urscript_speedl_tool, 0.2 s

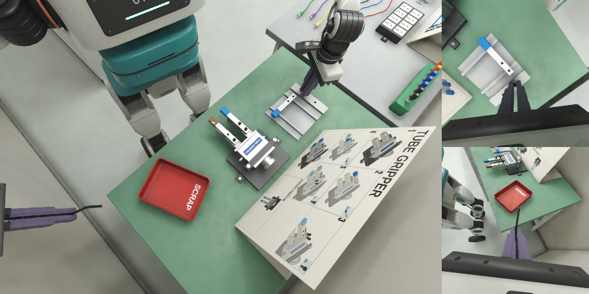R -328 561 39, 55 82 15, 25 0 -97, 4. L 299 670 448, 0 100 0, -20 0 98, 8. Base. Camera 703, 2 94 34, 100 -3 0

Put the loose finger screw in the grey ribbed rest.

speedl(in_tool([0.000, 0.000, 0.000, 0.00, 0.00, 0.00]), a=5) # right
rq_move(255) # right
speedl(in_tool([0.000, 0.000, 0.002, 0.00, 0.00, 0.00]), a=5) # left
rq_move(209) # left
set_base([0.000, 0.000, 0.00])
